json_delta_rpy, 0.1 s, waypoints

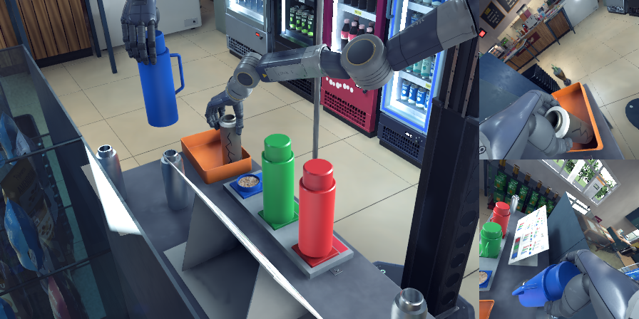R 655 -278 426, 0 0 -100, 45 89 0, 69, tips 16 5 125, 21 89 125, 4 89 125, -12 81 122, -27 84 109. L 457 -320 144, 0 0 -100, -27 96 0, 53, tips 15 -12 125, 21 -80 126, 3 -79 126, -12 -72 122, -27 -73 109. Base. Camera 955 801 844, -35 -75 -55, -89 45 -6

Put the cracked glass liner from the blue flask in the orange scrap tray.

{"right": {"position": {"x": -0.1, "y": -0.1, "z": 0.0}, "grip": 0.56, "thumb": {"thumb_x": 0.4, "thumb_y": 25.8, "thumb_z": -2.1}, "index": {"index_x": -0.9, "index_y": -16.2, "index_z": -0.3}, "middle": {"middle_x": 0.5, "middle_y": -8.2, "middle_z": -0.9}, "ring": {"ring_x": 0.2, "ring_y": -1.7, "ring_z": -0.1}}, "left": {"position": {"x": 0.0, "y": 0.0, "z": -0.5}, "rotation": {"roll": 0.1, "pitch": 0.0, "yaw": 0.1}, "grip": 0.63, "thumb": {"thumb_x": 0.0, "thumb_y": 4.7, "thumb_z": -0.1}, "index": {"index_x": 0.0, "index_y": -4.9, "index_z": 0.0}, "middle": {"middle_x": 0.0, "middle_y": -4.9, "middle_z": -0.1}, "ring": {"ring_x": 0.0, "ring_y": -5.9, "ring_z": 0.0}, "little": {"little_x": 0.0, "little_y": -5.9, "little_z": 0.0}}, "base": {"forward": 0.1, "left": 0.0, "turn_left": 0.0}}
